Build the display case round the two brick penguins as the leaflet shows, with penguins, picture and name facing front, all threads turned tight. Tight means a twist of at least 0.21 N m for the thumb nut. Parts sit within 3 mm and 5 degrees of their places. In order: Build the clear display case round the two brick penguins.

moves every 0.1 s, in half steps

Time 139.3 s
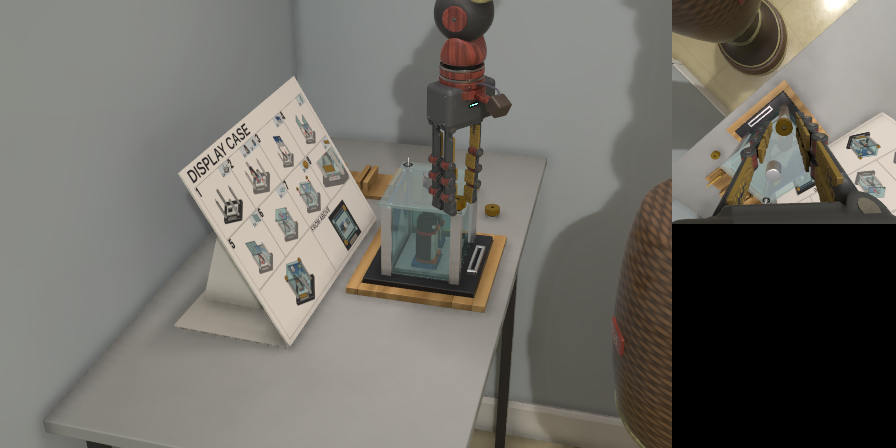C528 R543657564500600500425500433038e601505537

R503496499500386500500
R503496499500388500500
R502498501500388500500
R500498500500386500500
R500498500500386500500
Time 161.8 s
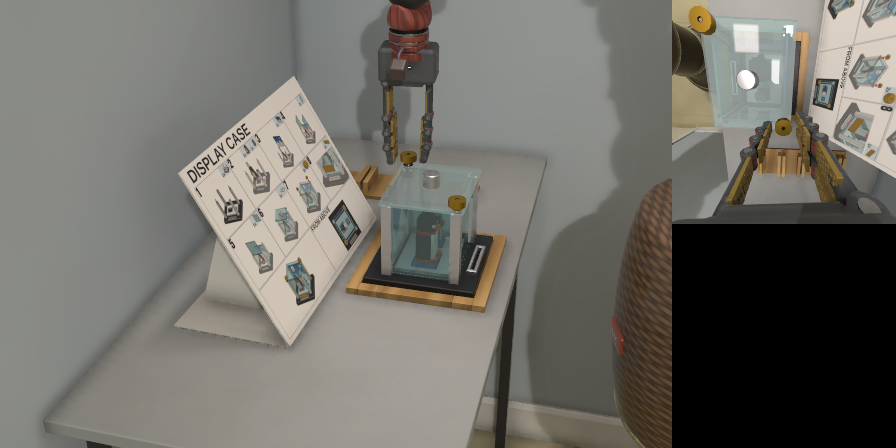C528 R527656605500600500401500511039e588515558

R503496499500388500500
R503498497500388500500
R501498496500386500500
R503496499500386500500
R503496499500388500500
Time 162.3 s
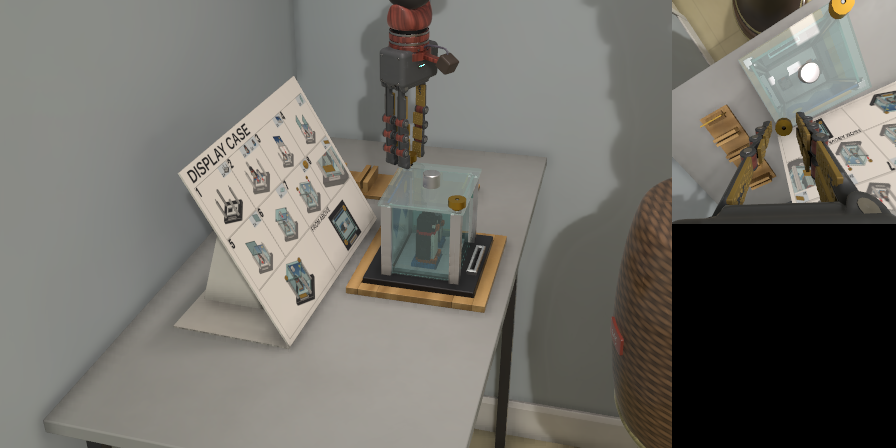C528 R527656606500600500439500421039e588515558

R503496499500388500500
R501496498500386500500
R501496498500386500500
R501496498500388500500
R503496499502388501500
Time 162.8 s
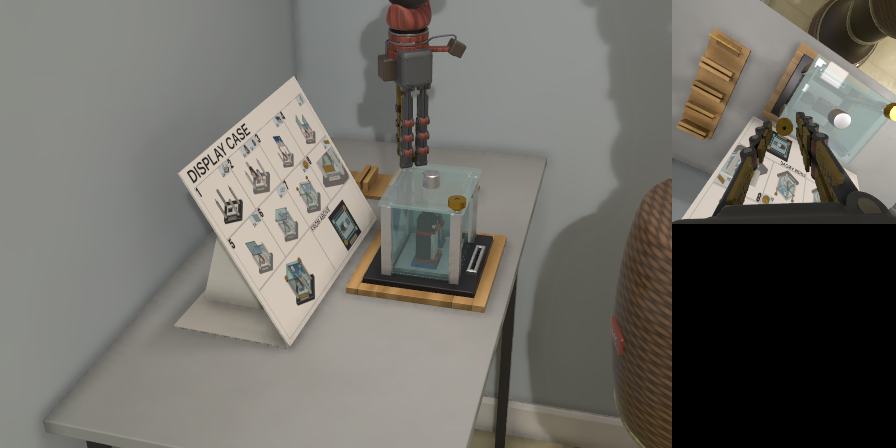C528 R527656606501600499536499407039e587515558

R503496499502386501500
R503496497500386500500
R501498496500388500500
R501498498500388500500
R503496499500386500500
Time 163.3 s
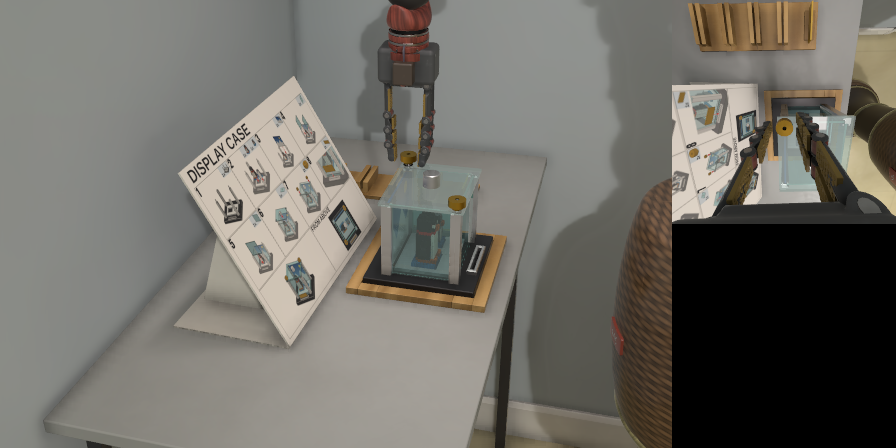C528 R527656606501600500599499483039e587515558

R503496499500386500500
R503496497500388500500
R503496497500396500478
R501496498500434500500
R501496498500474500500
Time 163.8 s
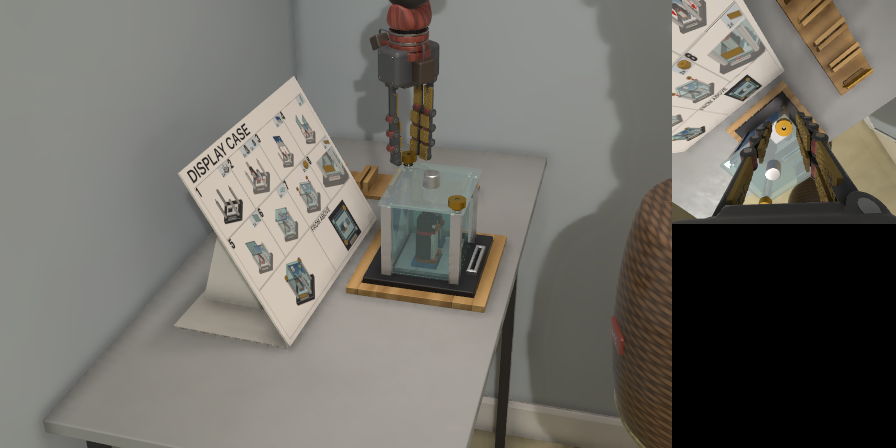C528 R527656606501600500580499560039e587515558

hold
hold
hold
hold
hold
hold
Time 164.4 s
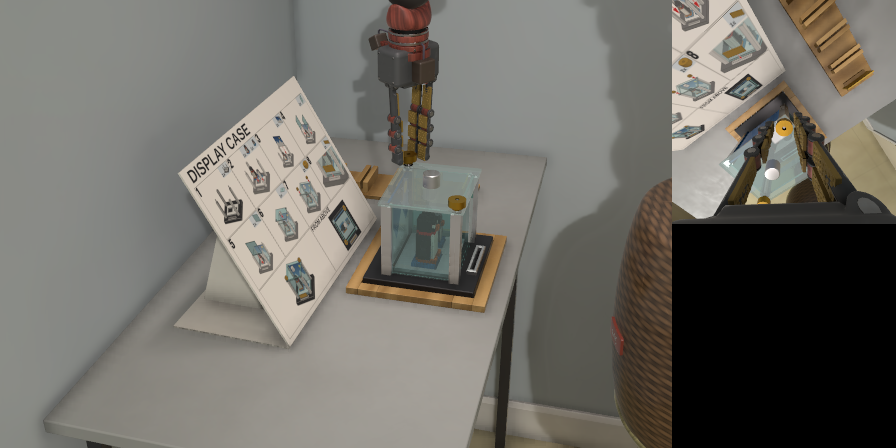C528 R527656605501600500580499560028e587515558

hold
hold
R503498499500546500500
R503498499500590500500
R503498497500610500500
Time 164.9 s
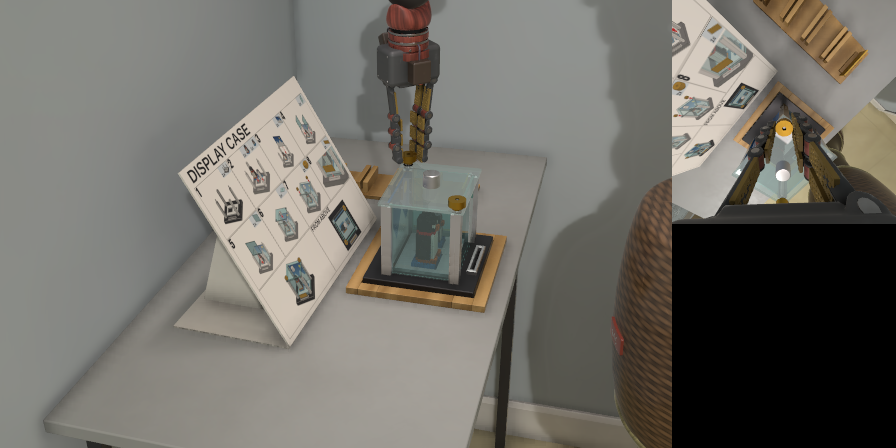C528 R527656606501600500595499532025e587515558

R503498497500612500500
R503498497500614500500
R501498496500614500500
R501498496500614500500
R501498496500614500500
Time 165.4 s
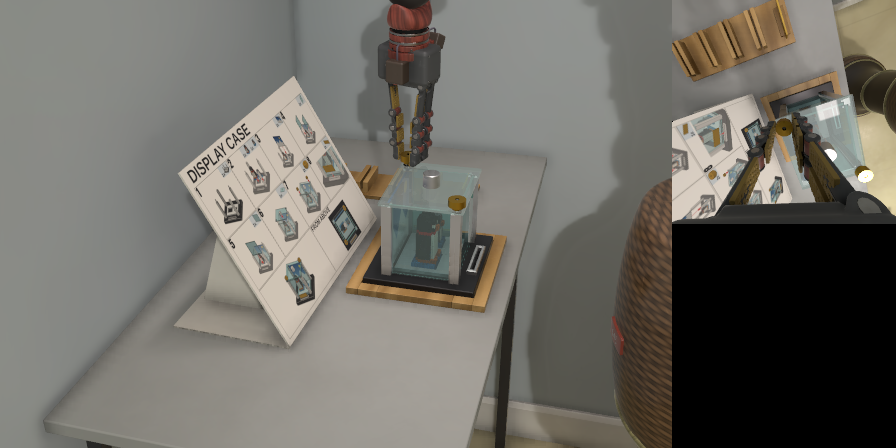C528 R527656606501600500577499436025e588515558

R501498498500612500500
R501498498500612500500
R501498498500614500500
R501498498500614500500
R501498498500612500500
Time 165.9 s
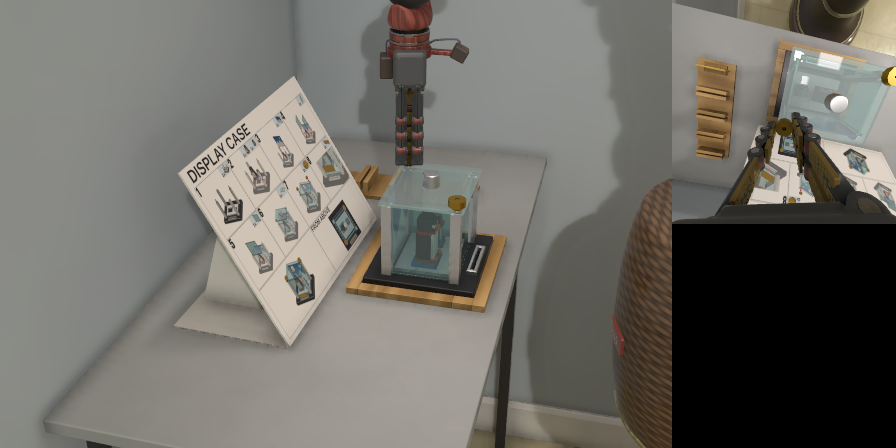C528 R527656605501600499485500401025e588515558

R501498498502612501500
R501498498502614501500
R500498500500614500500
R500498500500614500500
R500498500502612501500
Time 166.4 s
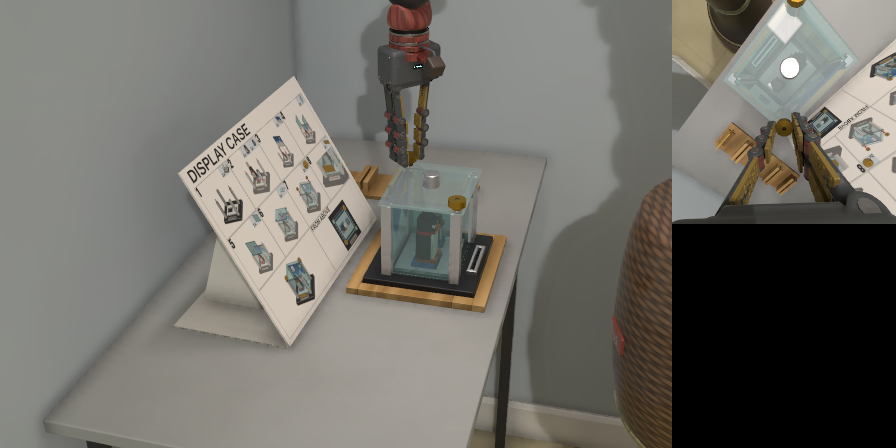C528 R527656605501600499407501462025e587516559

R500498500502612501500
R500498500502614501500
R500498500502614501500
R502498501502612501500
R502498501500612500500
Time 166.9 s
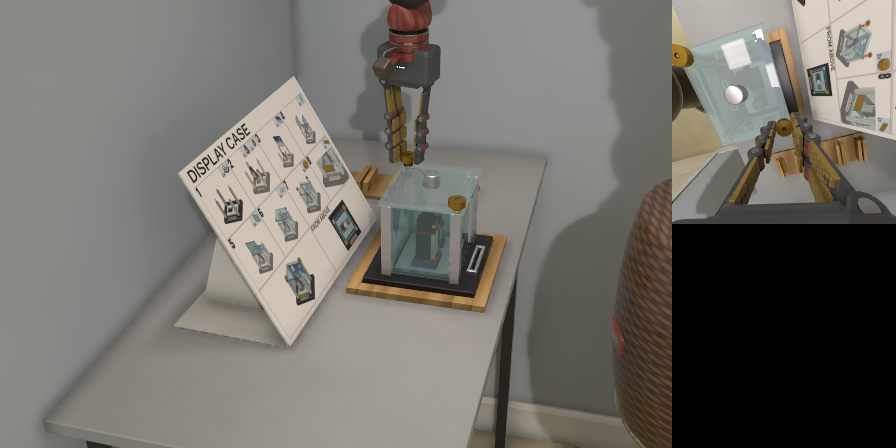C528 R527656605501600500419501559025e587516558

R502498501500614500500
R502498501502614501500
R502498501502614501500
R503498499500612500500
R503498499500604500514
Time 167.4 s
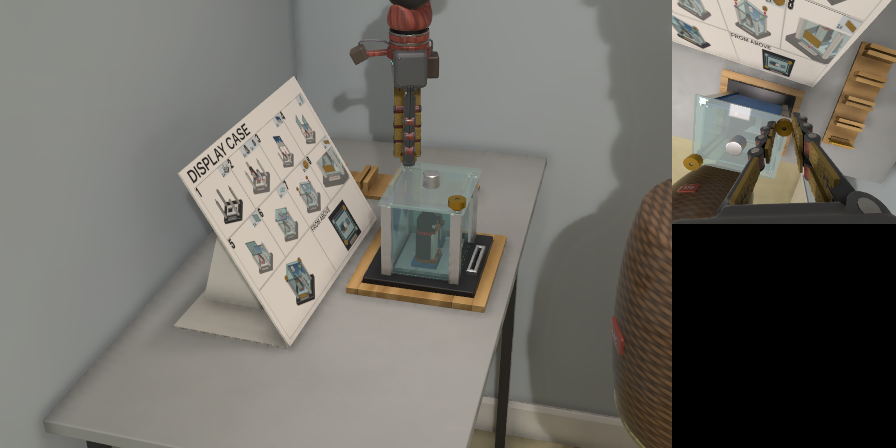C528 R527656605500600499509501600025e588516559

R503498499501568498500
hold
R503496499500504500500
hold
hold
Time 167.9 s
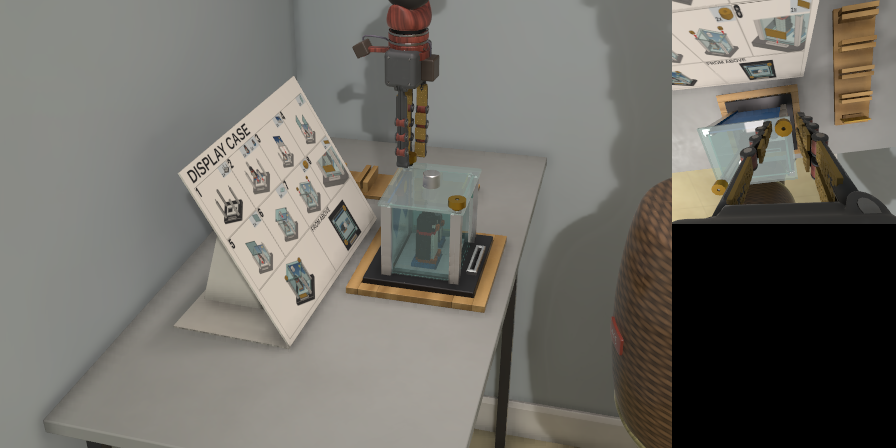C528 R527656606501600499539500592039e588516559

hold
hold
hold
R503498497502454501500
R503496497502408501500
R503496497500388500500
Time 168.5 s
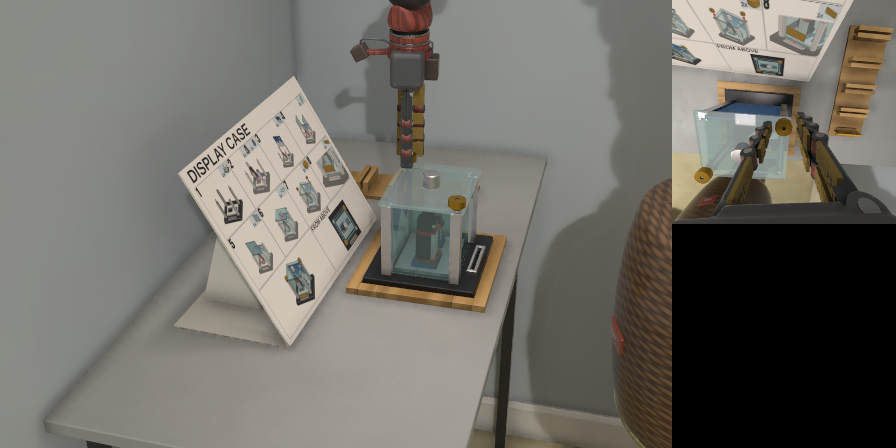C528 R527657605500600500507500600039e588515558

R501496498500388500500
R501498498500388500500
R503496499500388500500
R503496499500386500500
R503496499500386500500
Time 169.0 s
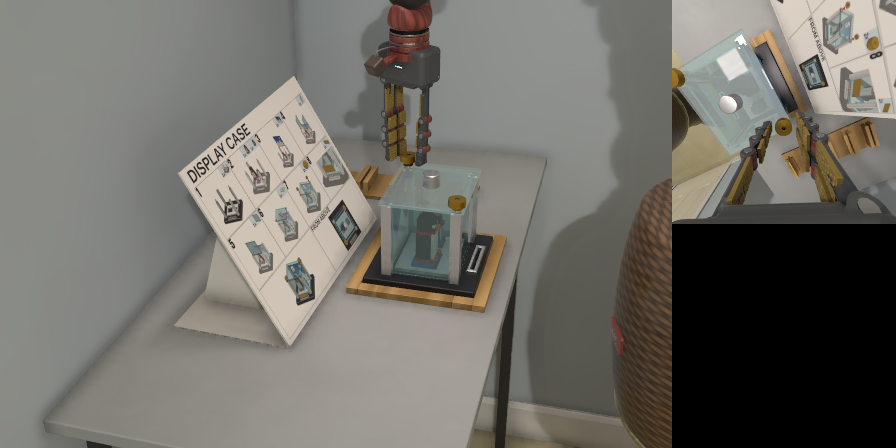C528 R527656606500600500419500558039e588515558

R503496499500388500500
R503496499500388500500
R501496498500386500500
R501498496500386500500
R501498496500388500500
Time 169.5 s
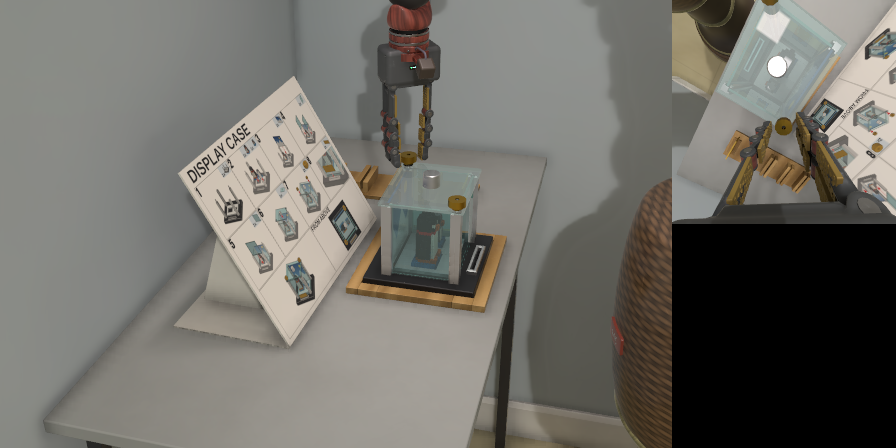C528 R527656606500600500408500460039e588516558

R503496499500388500500
R503496499500386500500
R503496499500386500500
R503496499502388501500
R501496498502388501500
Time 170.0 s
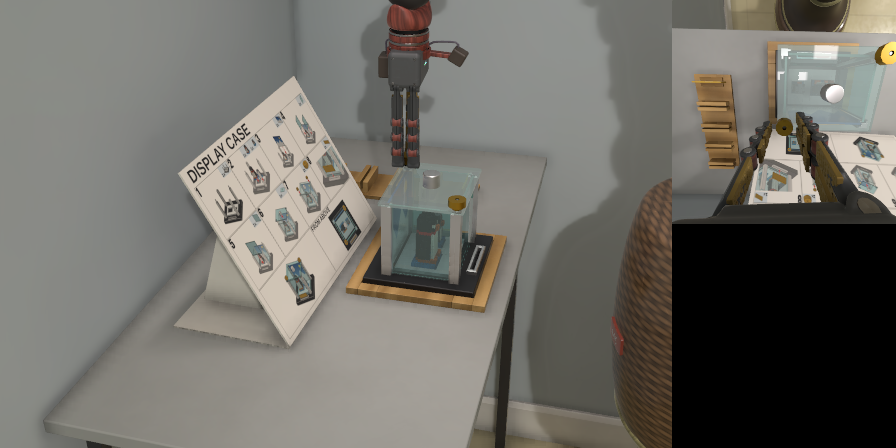C528 R527656606500600500486500401039e588516558

R501496496500386500500
R503498497500386500500
R503498499500388500500
R503496499500388500500
R501496498500386500500
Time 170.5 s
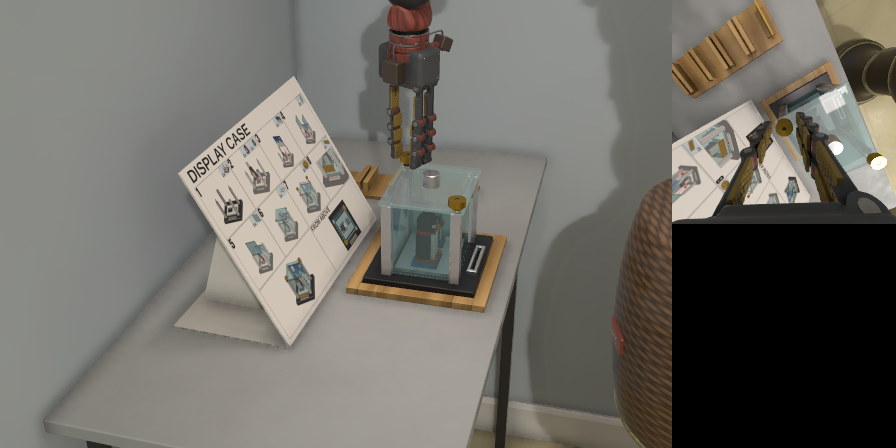C528 R527657606501600500578499437039e587516558

R501496498500386500500
R501496496500388500500
R503496499500388500500
R503496499500388500500
R503496499499396502479
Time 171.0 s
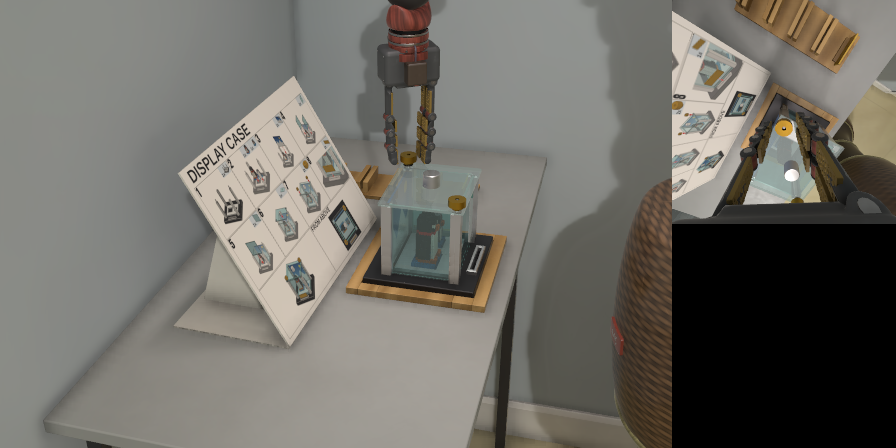C528 R527656606501600500594499534039e587516558

R501496498499432502500
hold
hold
R503496497502500501500
hold
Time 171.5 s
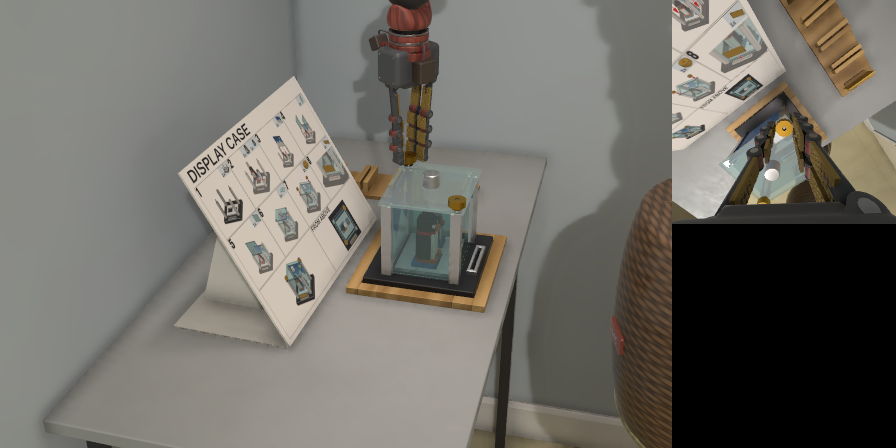C528 R527656606500600500580500560026e588516558

hold
hold
R503496497498500499492
hold
hold
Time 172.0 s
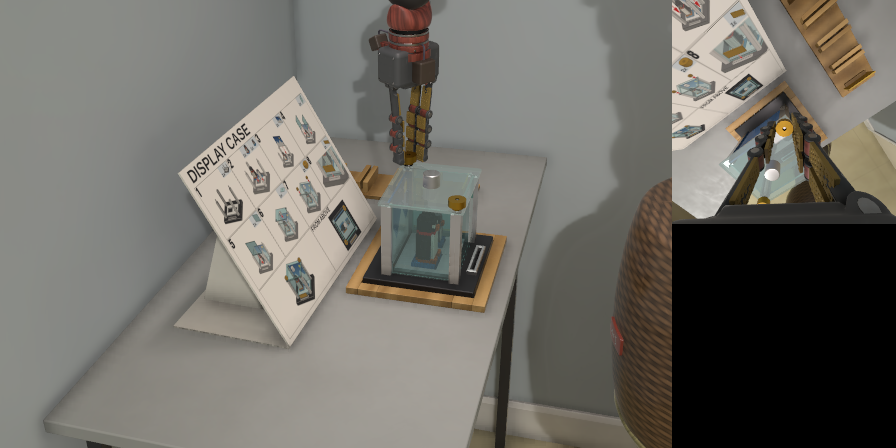C528 R527656606500600499580500561025e588516558

R503496497500546500500
R503496497500592500500
R503496497500612500500
R503496497500614500500
R503496497500614500500
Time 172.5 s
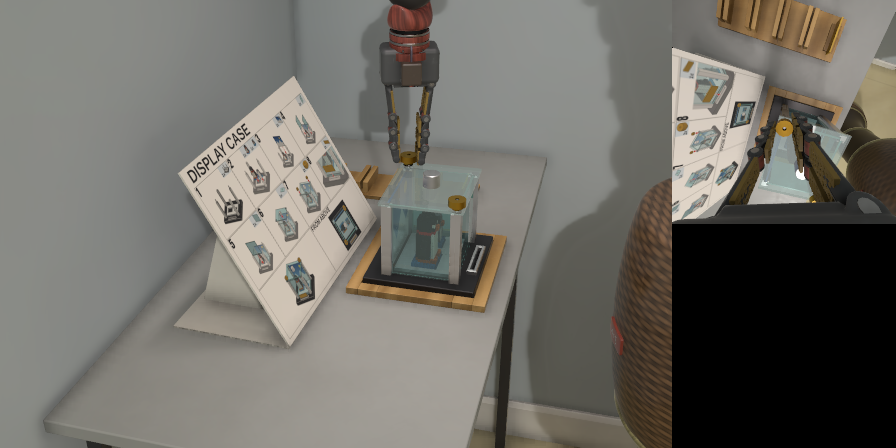C528 R527656606500600500600500493025e588515558

R503496497500614500500
R501496496500614500500
R501496496498614499500
R501496496500614500500
R501496496500614500500
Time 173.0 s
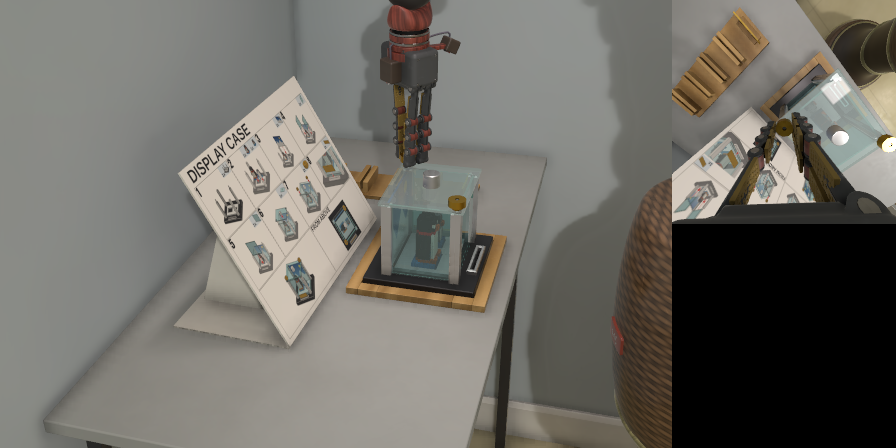C528 R527657606501600500545500411025e588515558

R501496498499614502500
R501496498499614502500
R501496498499614502500
R501496498500614500500
R501496498500614500500
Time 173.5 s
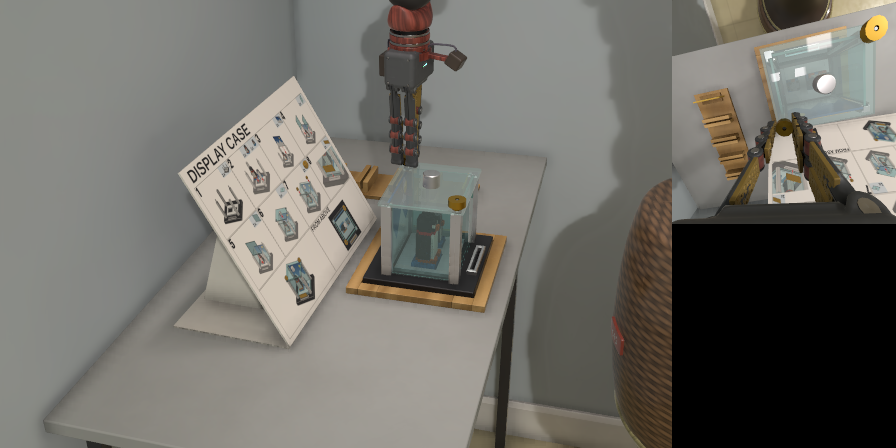C528 R527657605501600500446500416025e587516558

R500496500499614502500
R500496500501614503500
R500496500502614501500
R500496500502612501500
R500496500500612500500
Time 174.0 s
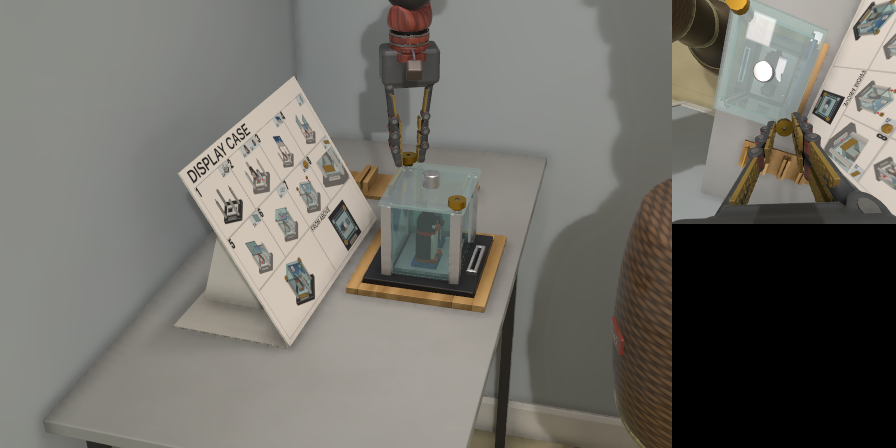C528 R527657605501600500400501502025e587516558

R500496500500614500500
R500496500502614501500
R502496501502614501500
R502496501502614501500
R502496501502614501500
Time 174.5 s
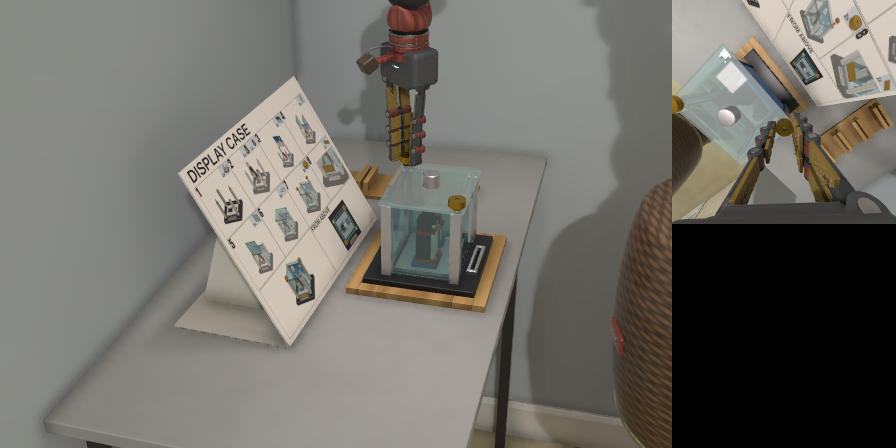C528 R527657605501600499451501587025e587516558

R502496501502612501500
R502496501502612501500
R502496501500606500513
R504496501500568500500
R504496499503526499500
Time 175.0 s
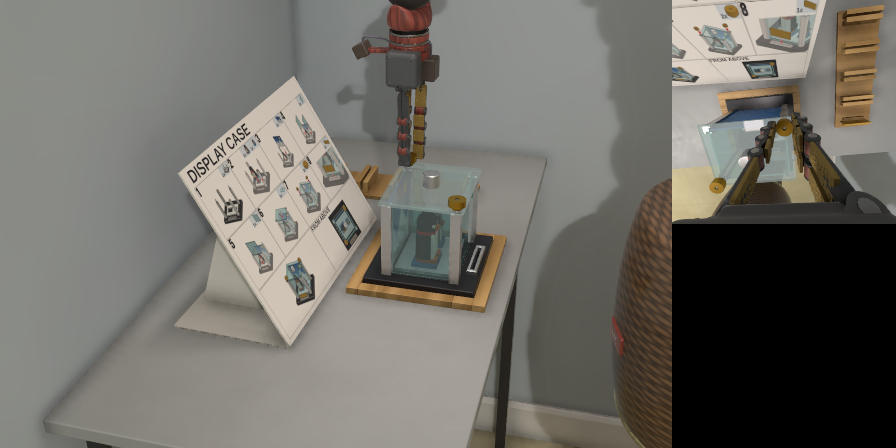C528 R527657605500600499538501593025e588516559

hold
hold
hold
hold
hold
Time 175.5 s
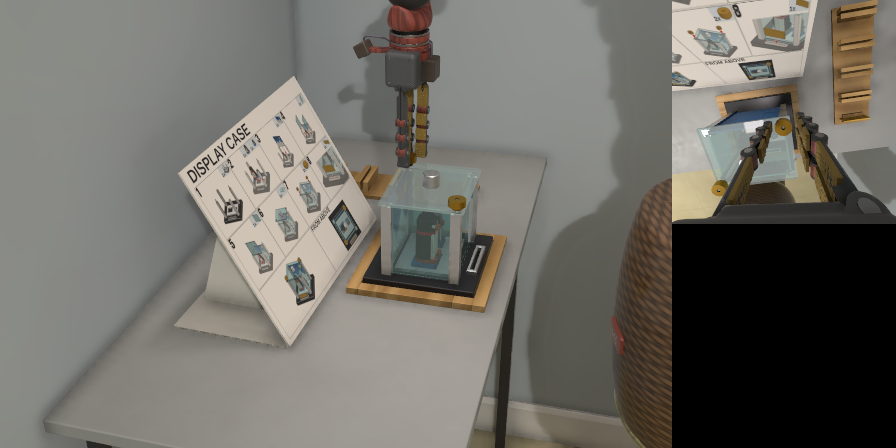C528 R527657606501600500539500592038e588516558

hold
hold
R501496498500454500500
R501496498500410500500
R501498498500388500500
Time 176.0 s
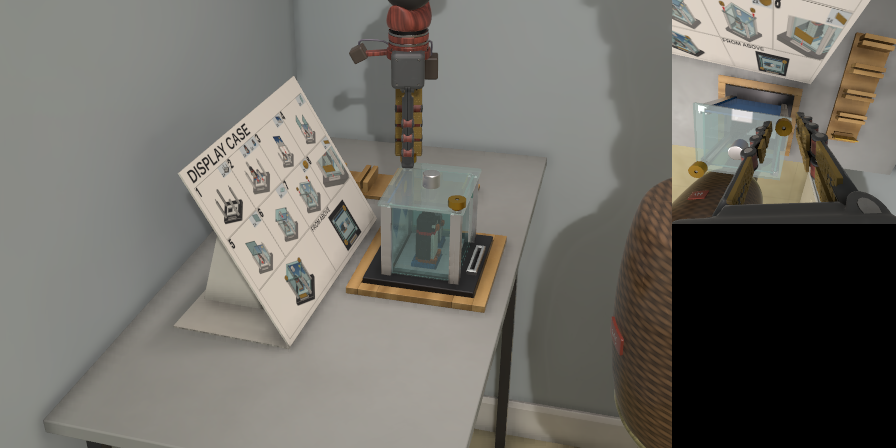C528 R527657605501600500499500600038e587516558

R503498499500388500500
R503496499500388500500
R503496499500386500500
R503496497500386500500
R503496497500386500500
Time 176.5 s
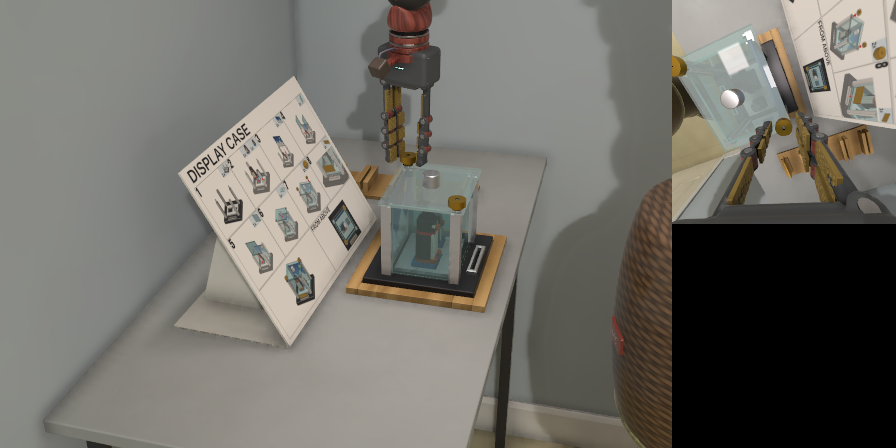C528 R527657605500600500414500550038e587516558

R503496499500388500500
R503496499500388500500
R501496498500388500500
R501496498500386500500
R501498498500386500500
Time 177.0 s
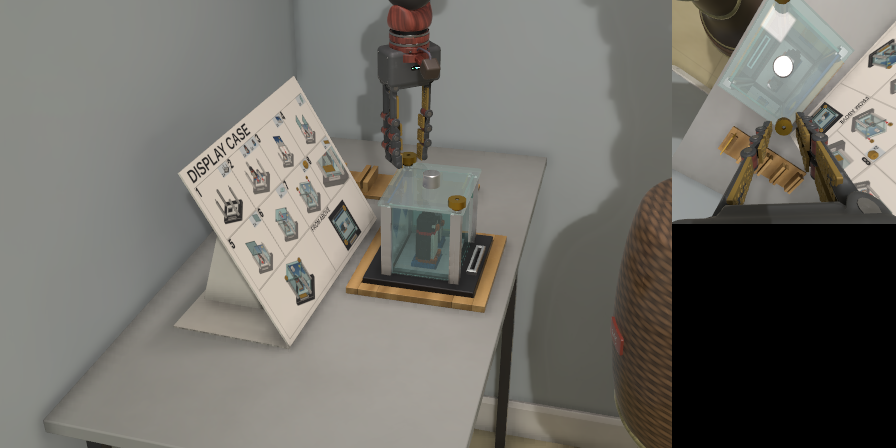C528 R527657606500600500412500452038e588516558

R503498499500388500500
R503496497500388500500
R503496497500386500500
R503496499500386500500
R501496498500388500500
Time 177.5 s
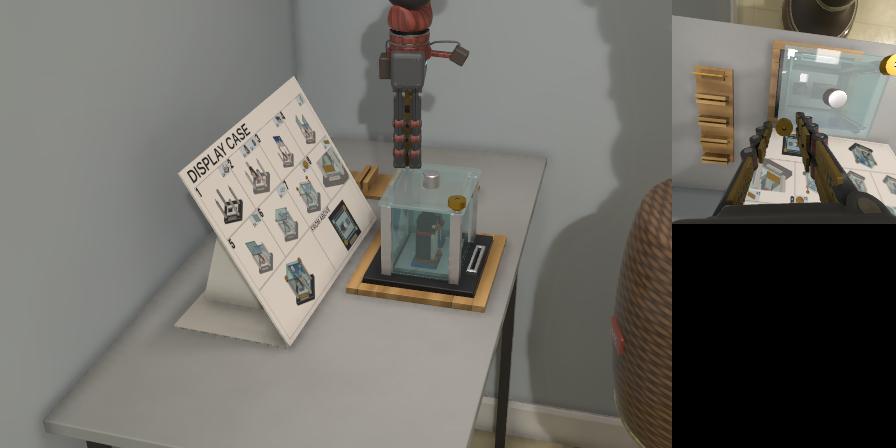C528 R527657606500600499496499400038e588516559

R501496498502388501500
R501496498502386501500
R503496497500386500500
R503496497500388500500
R503498499500388500500
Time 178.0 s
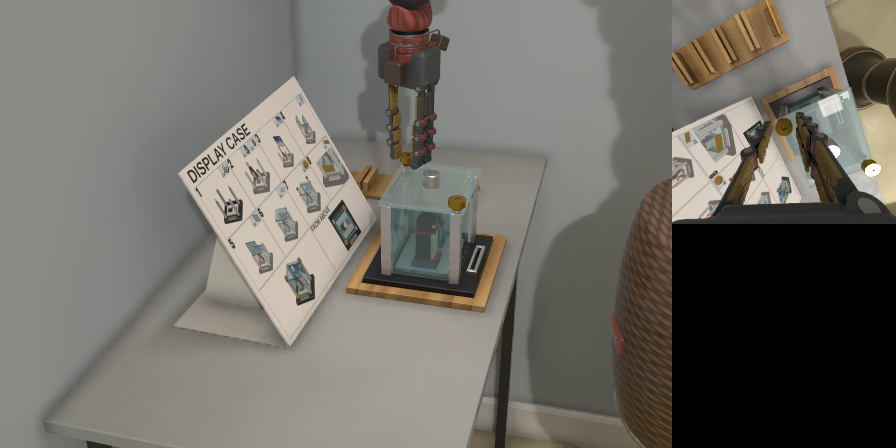C528 R527657605500600500583499444038e588516558

R503498499500386500500
R501496498500386500500
R501496498500388500500
R501496498500388500500
R503496499500394500479
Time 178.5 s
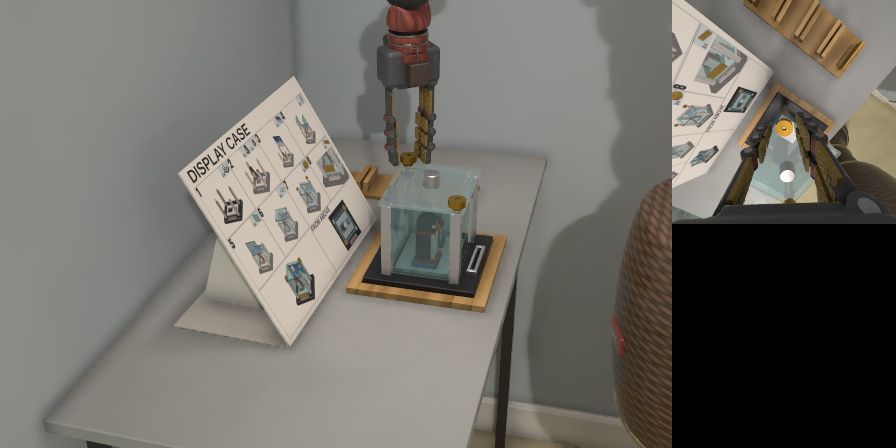C528 R527657606501600500591499542038e587516559

R503496499501432503500
R503496497499474502500
R503496497500496500500
hold
hold
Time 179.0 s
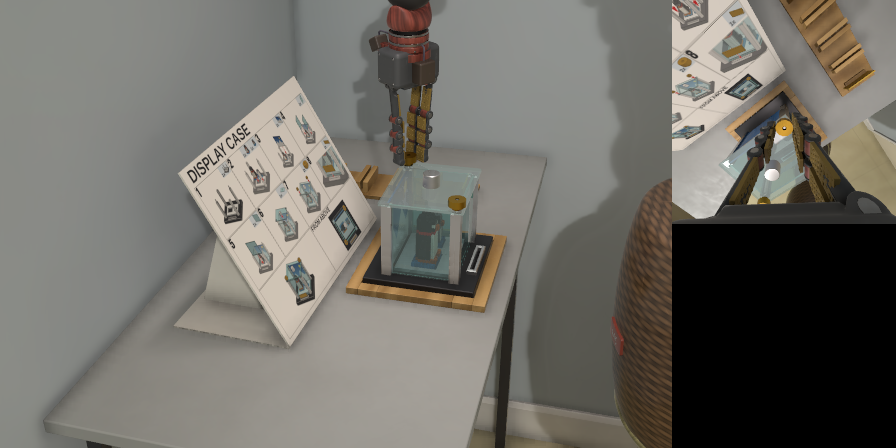C528 R527657605501600500580500560026e587516558

hold
hold
hold
R503496499500546500500
R503496499500592500500
R503496499500612500500
